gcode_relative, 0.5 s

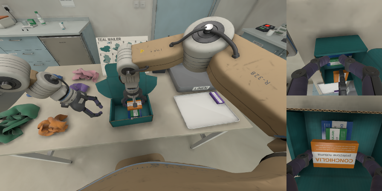R 418 -15 98, 9 -1 -100, 2 100 -1, 80, tips 0 -48 146, 0 48 147. L 392 164 131, 10 -42 -90, 99 1 10, 16, tips 0 17 146, 0 -16 146. Base. Head -10 50. Camera 98 -10 559, 63 -11 -77, -17 -99 0

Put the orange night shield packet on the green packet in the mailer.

T1 G91 G1 X4.8 Y4.2 Z-49.6 A0.0 B0.0 C0.0 S65.2
T1 M100 (thumb) 0.0 -3.7 0.1
T1 M100 (index) 0.0 5.4 0.0
T2 G91 G1 X0.3 Y-0.9 Z0.0 A0.0 B0.0 C0.0 S16.3
